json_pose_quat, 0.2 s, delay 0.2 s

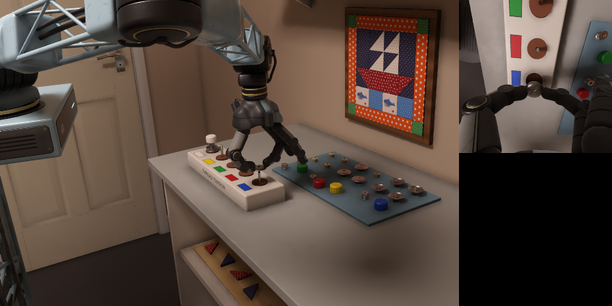R 603 18 87, 0 0 -100, 96 29 0, 23, tips 0 -26 158, 30 114 166, 0 20 160, -30 108 169. Base. Camera 351 -1066 541, 15 93 -35, 98 -19 -8
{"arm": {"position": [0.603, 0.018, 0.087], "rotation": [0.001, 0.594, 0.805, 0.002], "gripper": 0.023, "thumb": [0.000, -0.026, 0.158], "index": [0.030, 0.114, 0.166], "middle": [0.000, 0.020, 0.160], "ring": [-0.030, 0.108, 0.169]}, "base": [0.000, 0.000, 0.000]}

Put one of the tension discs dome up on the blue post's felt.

{"arm": {"position": [0.602, 0.018, 0.084], "gripper": 0.008, "thumb": [0.000, -0.023, 0.156], "index": [0.030, 0.115, 0.165], "middle": [0.000, 0.016, 0.158]}}
